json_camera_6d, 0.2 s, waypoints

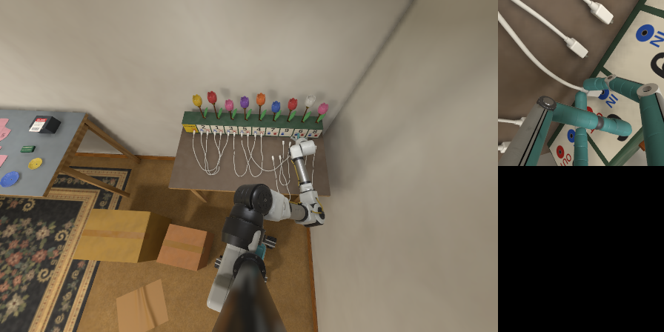R 337 -179 1282, 4 -28 96, 4 -96 -28, 36, tips 0 54 154, 8 5 198, -9 5 198. Base. Head -72 66. Camera 1991, 0 -40 -92
{"arm": {"position": [0.337, -0.179, 1.282], "rotation": [-0.999, -0.045, 0.026, 0.036, -0.960, -0.277], "gripper": 0.036, "thumb": [0.000, 0.054, 0.154], "index": [0.008, 0.005, 0.198], "middle": [-0.009, 0.005, 0.198]}, "base": [0.000, 0.000, 0.000], "head": [-1.260, 1.151]}

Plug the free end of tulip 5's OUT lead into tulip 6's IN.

{"arm": {"position": [0.337, -0.179, 1.283], "rotation": [-0.999, -0.045, 0.026, 0.036, -0.960, -0.277], "gripper": 0.021, "thumb": [0.000, 0.053, 0.154], "index": [-0.003, 0.004, 0.194], "middle": [0.004, 0.003, 0.194]}, "base": [0.000, 0.000, 0.000], "head": [-1.267, 1.150]}
